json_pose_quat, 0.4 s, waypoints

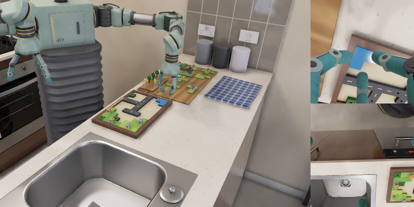R 424 -223 234, 0 0 -100, 0 100 0, 142, tips 0 -82 147, 71 41 147, -71 41 147. L 514 346 85, 0 -1 -100, 99 -15 0, 32, tips 0 24 146, 21 -12 146, -21 -12 147. Base. Camera 1512 -333 694, -74 45 -49, 50 87 5
{"right": {"position": [0.424, -0.223, 0.234], "rotation": [0.001, 0.000, -1.000, 0.000], "gripper": 0.142, "thumb": [0.000, -0.082, 0.147], "index": [0.071, 0.041, 0.147], "middle": [-0.071, 0.041, 0.147]}, "left": {"position": [0.514, 0.346, 0.085], "rotation": [0.006, 0.757, 0.654, -0.005], "gripper": 0.032, "thumb": [0.000, 0.024, 0.146], "index": [0.021, -0.012, 0.146], "middle": [-0.021, -0.012, 0.147]}, "base": [0.000, 0.000, 0.000]}

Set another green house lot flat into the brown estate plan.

{"left": {"position": [0.437, 0.489, 0.085], "rotation": [0.004, 0.791, 0.612, -0.004], "index": [0.022, -0.012, 0.147]}}
